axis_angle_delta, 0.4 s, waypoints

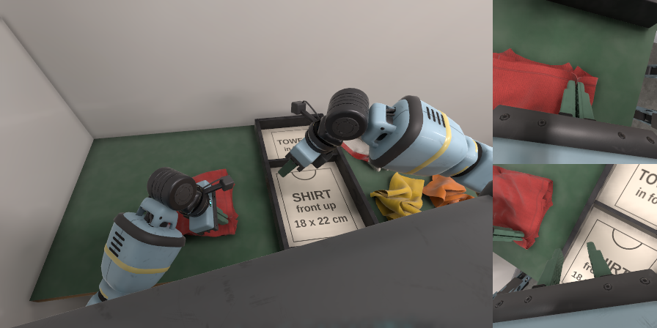R 437 -215 941, 22 30 -93, 54 -83 -13, 40. L 390 -25 836, 0 -40 -92, -99 11 -5, 2. Base. Head -15 52. Camera 130 -19 1399, 59 -16 -79, -26 -97 0

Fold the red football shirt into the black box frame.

right position: 0.1 0.1 -0.1; gripper: 3.9
left position: 1.6 0.1 2.5; rotation: -0.39 -0.91 0.16 5.5; gripper: 0.0
base: 0.0 0.0 0.0
